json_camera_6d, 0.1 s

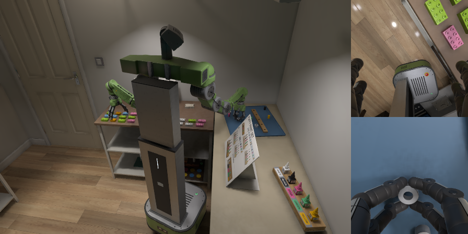R 543 15 1851, 5 84 53, -93 -15 33, 0, tips 19 -10 145, 18 6 144, -18 7 144, -18 -9 144. L -468 -25 1765, 5 84 54, 73 -40 55, 126, tips 18 74 147, 18 -74 147, -18 -74 147, -18 74 147. Base. Camera 1061, -5 -84 -54
{"right": {"position": [0.543, 0.015, 1.851], "rotation": [-0.352, 0.518, -0.780, -0.934, -0.146, 0.326], "gripper": 0.000, "thumb": [0.019, -0.010, 0.145], "index": [0.018, 0.006, 0.144], "middle": [-0.018, 0.007, 0.144], "ring": [-0.018, -0.009, 0.144]}, "left": {"position": [-0.468, -0.025, 1.765], "rotation": [-0.682, -0.363, 0.634, 0.729, -0.401, 0.555], "gripper": 0.126, "thumb": [0.018, 0.074, 0.147], "index": [0.018, -0.074, 0.147], "middle": [-0.018, -0.074, 0.147], "ring": [-0.018, 0.074, 0.147]}, "base": [0.000, 0.000, 0.000]}

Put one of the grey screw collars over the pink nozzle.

{"right": {"position": [0.542, -0.021, 1.827], "rotation": [-0.352, 0.518, -0.780, -0.934, -0.145, 0.325], "gripper": 0.000, "thumb": [0.018, -0.003, 0.142], "index": [0.018, -0.002, 0.141], "middle": [-0.018, -0.003, 0.140], "ring": [-0.018, 0.001, 0.140]}, "left": {"position": [-0.468, -0.025, 1.765], "rotation": [-0.682, -0.363, 0.634, 0.729, -0.401, 0.555], "gripper": 0.126, "thumb": [0.018, 0.074, 0.147], "index": [0.018, -0.074, 0.147], "middle": [-0.018, -0.074, 0.147], "ring": [-0.018, 0.074, 0.147]}, "base": [0.000, 0.000, 0.000]}
